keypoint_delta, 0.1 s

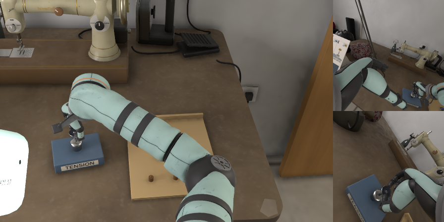R -195 666 683, 0 100 1, -54 -1 84, 12, tips 14 21 91, 15 54 92, 5 37 57. L -336 422 474, 59 57 57, 74 -10 -66, 81, tips 13 10 103, 18 -89 104, 3 -89 105. Base. Camera 1511, 3 65 76, 100 -4 0

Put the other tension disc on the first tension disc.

R500507500498499503502499496t500501500i500498499m500500500 L500500500 B500500500
